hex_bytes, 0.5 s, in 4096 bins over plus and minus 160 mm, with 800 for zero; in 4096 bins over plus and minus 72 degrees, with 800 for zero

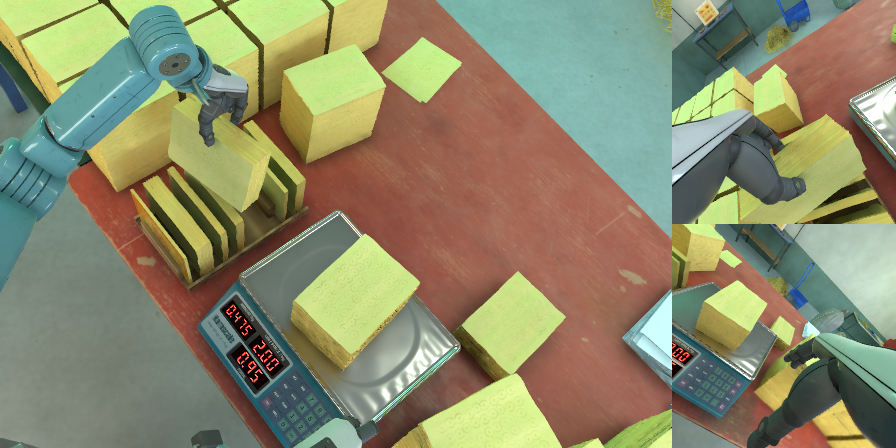R 75 780 79, 0 100 0, 83 0 56, 96, tips 15 -12 123, 21 106 124, 4 106 125. L -84 795 559, -8 97 -24, -59 -24 -77, 24, tips 15 -20 124, 14 -74 125, 6 -45 63. Base. Camera 1075, 11 89 45, 99 -12 0

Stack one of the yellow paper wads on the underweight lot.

8008008008008008000008008008008008008008008008009909A3813521982530E7C800800800800800800800800800800800800
